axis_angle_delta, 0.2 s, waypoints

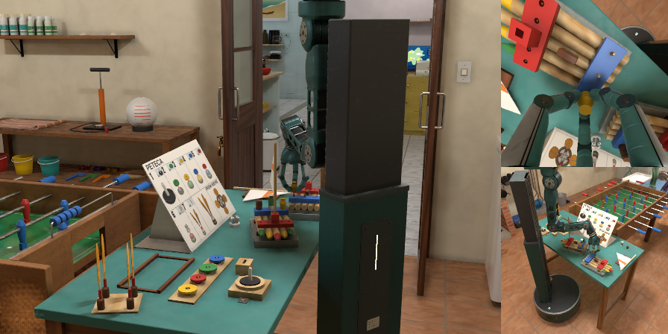R 359 -117 106, 1 -1 -100, -73 69 -2, 15, tips 0 -15 152, 15 9 152, -13 8 152. Base. Camera -1272 1100 668, 82 -52 -23, -54 -84 -1

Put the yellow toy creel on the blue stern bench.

position: -0.2 0.1 -0.9; gripper: 0.1; thumb: 0.0 0.8 -0.4; index: -1.0 -0.6 -0.5; middle: 1.1 -0.7 -0.6
